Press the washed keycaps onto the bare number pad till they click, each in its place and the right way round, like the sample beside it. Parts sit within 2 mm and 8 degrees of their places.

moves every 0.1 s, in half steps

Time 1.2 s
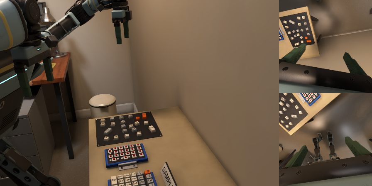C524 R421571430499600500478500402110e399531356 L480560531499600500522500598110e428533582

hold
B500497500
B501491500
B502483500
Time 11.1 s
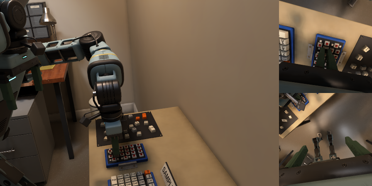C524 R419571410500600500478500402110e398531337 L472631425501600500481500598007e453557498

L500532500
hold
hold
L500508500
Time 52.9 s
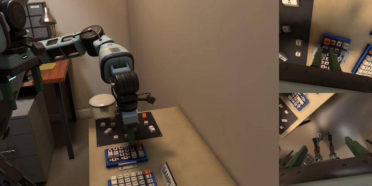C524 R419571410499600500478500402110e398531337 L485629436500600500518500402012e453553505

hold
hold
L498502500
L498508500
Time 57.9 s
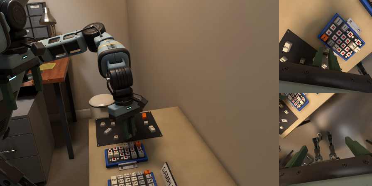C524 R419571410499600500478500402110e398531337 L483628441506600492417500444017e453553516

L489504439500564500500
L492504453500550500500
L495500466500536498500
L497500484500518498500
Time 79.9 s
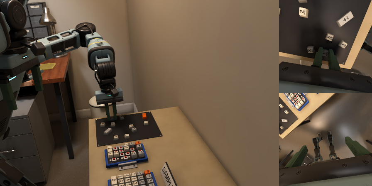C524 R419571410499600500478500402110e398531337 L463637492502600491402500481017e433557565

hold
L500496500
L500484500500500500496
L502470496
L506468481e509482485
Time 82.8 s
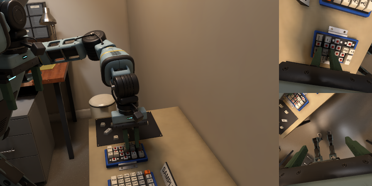C524 R419571410499600500478500402110e398531337 L486631431502600490402500482022e454558505

hold
L500500500502500502500
L498496504510500503500
L497492510518500502500
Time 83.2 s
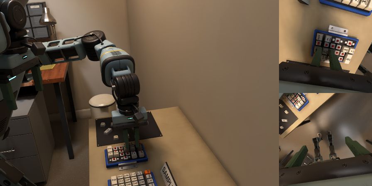C524 R419571410499600500478500402110e398531337 L486630431501600495402500482022e454558504

L499492508514500501500
hold
hold
L500500500500500500486
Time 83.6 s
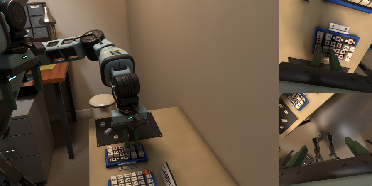C524 R419571410499600500478500402110e398531337 L485629432500600500402500482022e453557501

hold
hold
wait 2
L500508500
L500516500
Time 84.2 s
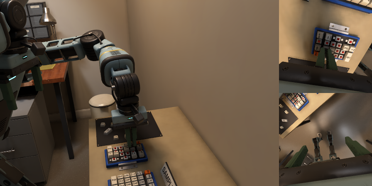C524 R419571410499600500478500402110e398531337 L485629432500600500402500482007e453557501

L500526500
L500532500e501508490
L500534500e501512492
hold
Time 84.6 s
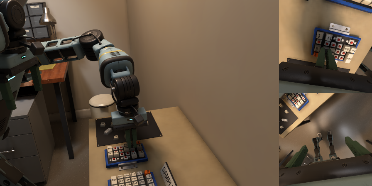C524 R418571410500600500478500402110e398531337 L485631432501600500402501482007e453557501

hold
L500532500500500502500
L500528500
L500510500
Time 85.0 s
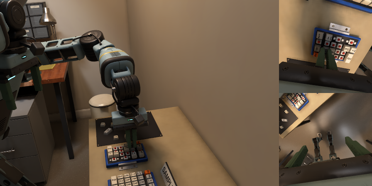C524 R418571410500600500478500402110e398531336 L485631432500600499402500482007e453557501

L500490502500500500515
L501484516490496497500
L501486534482492496500
L501492560486486497500
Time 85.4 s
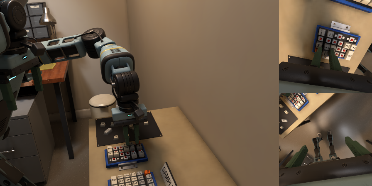C524 R419571410499600500478500402110e398531336 L486629436502600493402500479022e454555509

L503494576494482499500
L505496584498480500500e489482579
L505500586500480500500
L503508582500480500500
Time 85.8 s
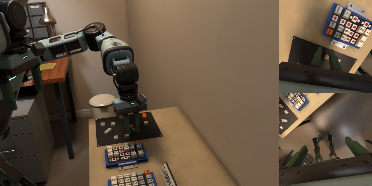C524 R419571410499600500478500402110e398531336 L487628453504599491406500465022e452553526

L505516576500482502500
L503520560500486502500
L501518540500490500500
L502512520
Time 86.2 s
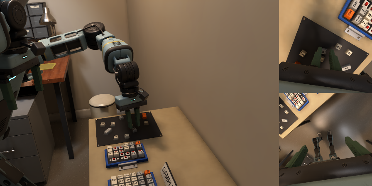C524 R419571410499600500478500402110e398531336 L487631465504599491410500456022e449554537

L501504506
hold
hold
L500518498
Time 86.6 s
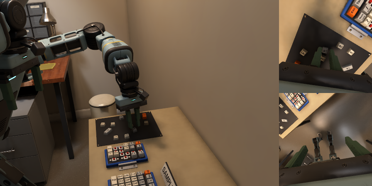C524 R419571410499600500478500402110e398531337 L487632467505599491411500455022e449554537

L500532498
L500528500
hold
hold
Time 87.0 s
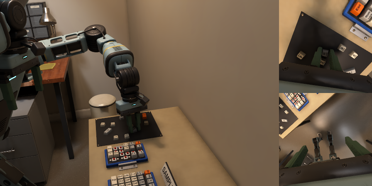C524 R419571410499600500478500402110e398531337 L488637467505599491411500455022e450557537

L500500500500500500492
hold
hold
hold
L500498500
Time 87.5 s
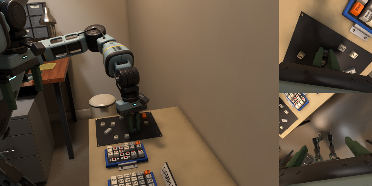C524 R419571410499600500478500402110e398531337 L487637467505599491411500455017e450557537

L500484500500500500496
L500468498
L502466482500504500500
L505474461500508500500e509484463
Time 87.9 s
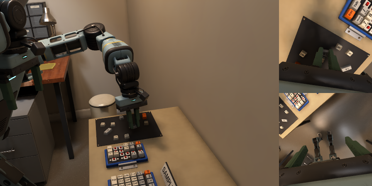C524 R419571410499600500478500402110e398531337 L488631464504599491410500457016e449555536

L508480433502514500500
L512484411502518500500
L513488400500520500500
L514494402500520500500
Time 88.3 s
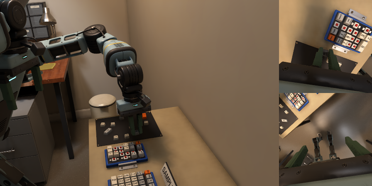C524 R419571410499600500478500402110e398531337 L490628445503600491405500469016e453554520

L512498407500518500500
L510502413500518498500
L508504431500514498500
L506504453498510500500
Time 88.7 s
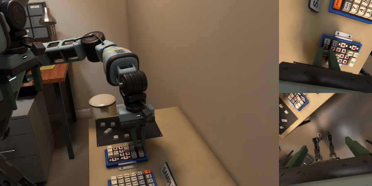C524 R419571410499600500478500402110e398531337 L492628428502600491402500481016e454558502

L504502478498504500500
hold
hold
hold
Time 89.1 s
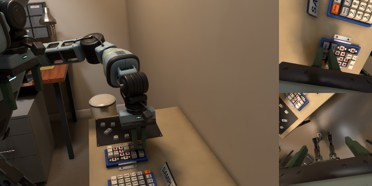C524 R419571410499600500478500402110e398531337 L492628427502600490402500482016e453559499

L500508500
L500514500
L500512500
L500506500500500500510
